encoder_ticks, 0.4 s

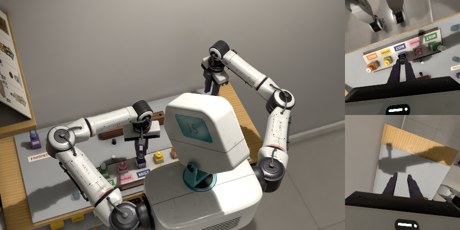R joints 87 39 -77 70 -96 100 111, 569 -289 159, 0 0 -100, -99 -16 0, 36. L joints 104 26 -102 108 -80 81 -110, 399 70 138, 0 0 -100, 17 98 0, 15. Torso joints 352. Base. Camera -544 404 1728, 54 -26 -80, -35 -94 7
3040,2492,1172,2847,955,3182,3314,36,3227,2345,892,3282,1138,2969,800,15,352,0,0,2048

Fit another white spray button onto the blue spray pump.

3040,2493,1172,2847,955,3182,3315,36,3211,2344,881,3282,1118,2956,802,8,352,0,0,2048
